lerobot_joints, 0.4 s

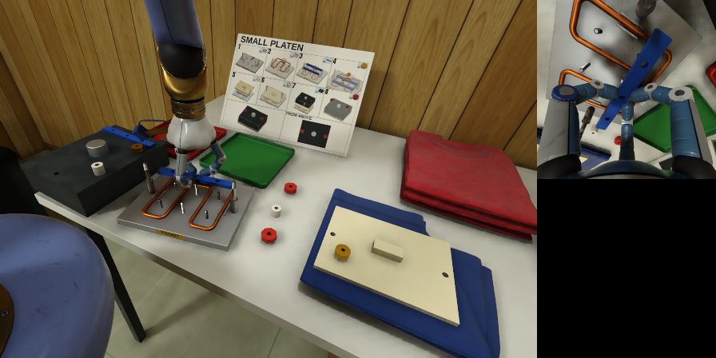R joints 9 41 18 113 -24 30 15, 481 49 57, 0 0 -100, 98 19 0, 18, tips 0 -21 132, 11 8 132, -12 9 132. Torso joints 579. Camera 109 -271 416, 74 30 -60, 42 -90 7
{"j1.pos": 8.6, "j2.pos": 40.7, "j3.pos": 18.4, "j4.pos": 113.1, "j5.pos": -24.0, "j6.pos": 29.8, "j7.pos": 15.5, "grip.pos": 12, "thumb_x.pos": 0.0, "thumb_y.pos": -21.1, "thumb_z.pos": 132.2, "index_x.pos": 11.4, "index_y.pos": 8.5, "index_z.pos": 131.6, "middle_x.pos": -12.3, "middle_y.pos": 8.7, "middle_z.pos": 131.6, "t1.pos": 579.0}

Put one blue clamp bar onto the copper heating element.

{"j1.pos": 8.3, "j2.pos": 40.6, "j3.pos": 18.1, "j4.pos": 113.1, "j5.pos": -23.8, "j6.pos": 29.6, "j7.pos": 15.4, "grip.pos": 2, "thumb_x.pos": 0.0, "thumb_y.pos": -14.2, "thumb_z.pos": 128.2, "index_x.pos": 10.5, "index_y.pos": 2.8, "index_z.pos": 129.6, "middle_x.pos": -12.0, "middle_y.pos": 3.8, "middle_z.pos": 130.2, "t1.pos": 577.6}
